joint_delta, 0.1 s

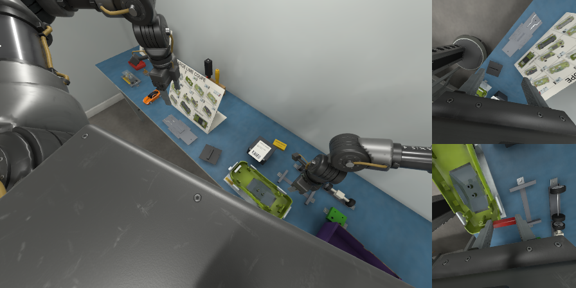R joints 87 27 -125 118 -58 -18 -70, 400 -204 983, 0 0 -100, 92 -39 0, 47. L joints 118 57 -112 122 -84 13 75, 434 383 1218, 0 0 -100, 98 20 0, 80. Torso joints 939. Base. Camera 113 34 1616, 43 22 -87, 45 -89 0

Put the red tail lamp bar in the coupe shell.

R499495501491500505498490 L496500497486501498486500 B486500474
